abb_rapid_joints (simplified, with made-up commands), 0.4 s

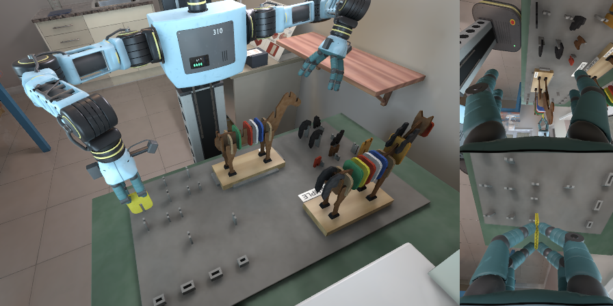R joints 101 64 -98 92 95 -91 22, 499 -351 978, 0 1 -100, 99 11 0, 0, tips 19 -6 129, 19 8 130, -19 7 130, -19 -8 130. L joints 99 100 -84 127 -62 87 38, 341 303 1036, 6 -42 -91, 99 14 0, 112, tips 19 66 131, 19 -66 131, -19 -66 131, -19 66 131. Torso joints 678. Base. Camera 922 -252 1419, -69 25 -68, 40 91 -7
T_ROB_R: MoveAbsJ [100.9,63.6,-98.2,91.7,95.1,-91.0,21.6], v10, fine, tool0;
T_ROB_R: g_MoveTo 0.0;
T_ROB_R: Set_thumb [18.5,-6.2,129.3];
T_ROB_R: Set_index [18.6,8.3,130.1];
T_ROB_R: Set_middle [-18.6,6.6,130.1];
T_ROB_R: Set_ring [-18.6,-8.0,130.0];
T_ROB_L: MoveAbsJ [98.7,99.7,-83.8,127.3,-62.3,87.3,38.2], v10, fine, tool0;
T_ROB_L: g_MoveTo 111.7;
T_ROB_L: Set_thumb [18.6,66.0,131.1];
T_ROB_L: Set_index [18.6,-66.1,131.0];
T_ROB_L: Set_middle [-18.6,-66.1,131.0];
T_ROB_L: Set_ring [-18.6,66.0,131.1];
Set_torso [677.5];
Set_base [0.0,0.0,0.0];

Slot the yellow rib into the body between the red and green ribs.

T_ROB_R: MoveAbsJ [106.5,58.5,-96.5,98.5,99.7,-96.3,16.0], v200, fine, tool0;
T_ROB_R: Set_thumb [18.5,19.8,111.3];
T_ROB_R: Set_index [18.6,-32.5,94.3];
T_ROB_R: Set_middle [-18.6,-34.1,93.7];
T_ROB_R: Set_ring [-18.6,32.7,95.1];
T_ROB_L: MoveAbsJ [98.7,99.6,-83.7,127.3,-62.3,87.3,38.3], v10, fine, tool0;
